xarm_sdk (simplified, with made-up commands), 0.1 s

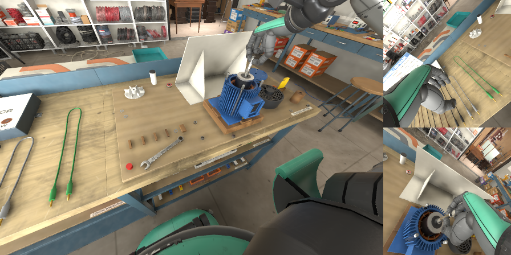R 441 -401 238, 7 0 -100, 98 -17 7, 0, tips 17 37 107, 19 56 110, 7 45 63, -10 43 56, -22 42 51. L 379 324 275, -1 0 -100, -98 18 1, 40, tips 15 -19 124, 21 -74 126, 4 -75 125, -12 -75 122, -27 -77 109. Base. Head -25 43. Camera 137 -36 415, 56 -31 -77, -41 -91 6
right.set_servo_cartesian([441.4, -401.4, 237.8, 176.0, -0.8, 80.1])
right.set_gripper_position(0)
right.move_thumb(17.1, 36.9, 107.1)
right.move_index(18.5, 55.7, 109.7)
right.move_middle(6.6, 45.2, 63.1)
right.move_ring(-10.3, 42.6, 56.2)
right.move_little(-22.1, 41.9, 51.2)
left.set_servo_cartesian([379.2, 324.2, 274.7, 179.6, 0.0, -100.4])
left.set_gripper_position(354)
left.move_thumb(15.1, -19.5, 124.5)
left.move_index(20.9, -74.0, 125.6)
left.move_middle(4.1, -74.8, 125.0)
left.move_ring(-12.4, -75.0, 121.7)
left.move_little(-27.4, -76.8, 109.1)
base.move(0.0, 0.0, 0.0)
head.move(-24.7, 42.9)

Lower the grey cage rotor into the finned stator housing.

right.set_servo_cartesian([439.8, -400.7, 234.5, 175.9, -0.9, 80.1])
right.move_thumb(22.0, 63.0, 86.9)
right.move_index(26.4, 26.8, 78.7)
right.move_ring(-10.5, 42.5, 56.0)
right.move_little(-21.7, 41.9, 51.2)
left.set_servo_cartesian([377.9, 325.2, 274.9, 179.7, 0.0, -100.4])
left.move_thumb(15.2, -19.2, 124.5)
left.move_index(20.9, -74.1, 125.7)
left.move_middle(4.1, -74.9, 124.9)
left.move_ring(-12.4, -74.8, 121.7)
base.move(0.0, 0.2, 0.0)
